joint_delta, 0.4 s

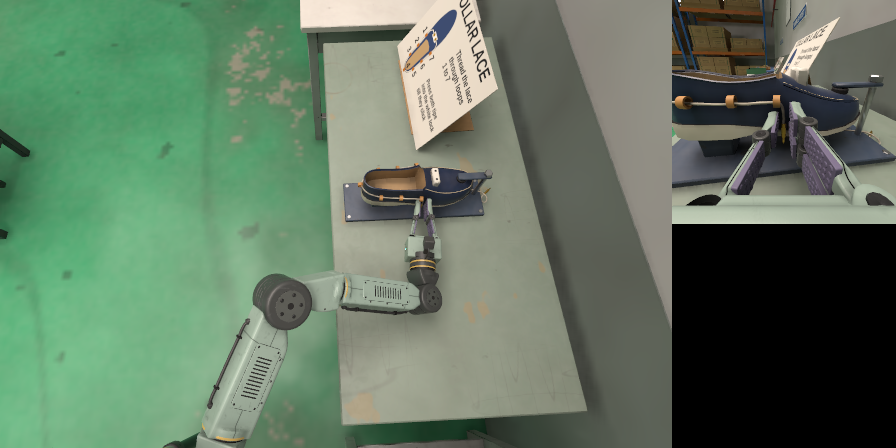R joints -26 105 125 84 -20 -85 58, 987 67 93, 79 61 -3, 61 -79 0, 13. Torso joints 607. Base. Camera 532 -35 1024, 27 24 -93, 67 -74 0

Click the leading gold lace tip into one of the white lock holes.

R502495502493502503500500
